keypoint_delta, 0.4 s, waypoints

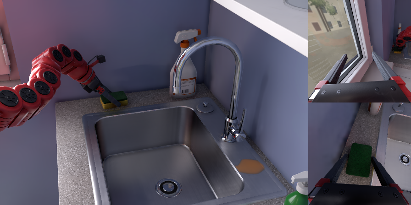R -155 655 1111, 57 78 27, 43 0 -91, 76. L -712 408 1054, 64 7 77, 76 13 -64, 80. Camera 1587, 0 52 86, 100 0 0

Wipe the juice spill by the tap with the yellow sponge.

R502501500499500497496500506 L500500500499501501499500501
